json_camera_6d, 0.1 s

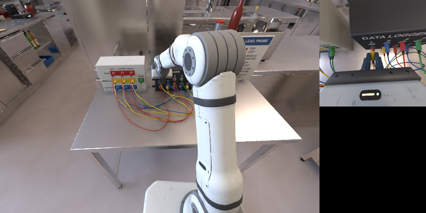R 9 -156 824, -3 23 97, 100 -4 4, 12. Base. Head 3 46. Camera 591, 0 -70 -72
{"arm": {"position": [0.009, -0.156, 0.824], "rotation": [-0.048, -0.972, 0.229, 0.998, -0.039, 0.042], "gripper": 0.012}, "base": [0.000, 0.000, 0.000], "head": [0.054, 0.798]}

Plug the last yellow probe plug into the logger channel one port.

{"arm": {"position": [0.009, -0.162, 0.831], "rotation": [-0.047, -0.972, 0.229, 0.998, -0.039, 0.042], "gripper": 0.000}, "base": [0.000, 0.000, 0.000], "head": [0.053, 0.798]}
